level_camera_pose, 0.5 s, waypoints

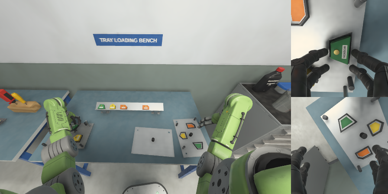R 417 607 312, 0 100 0, -88 0 47, 126, tips 18 -74 147, 18 74 147, -18 74 147, -18 -74 147. L -526 713 389, 0 100 0, 1 0 100, 45, tips 18 31 147, 18 -31 147, -18 -29 146, -18 29 146. Base. Camera 746, 0 71 70, 100 0 0
R604652328500600500412500547126t500500500i500500500m500500500r500500500 L368678347500600500501500600045t500500500i500500500m500500500r500500500 B500500500

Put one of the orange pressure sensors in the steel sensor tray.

L378669349500600502501498600047t500501499i500499499m500498500r500502500
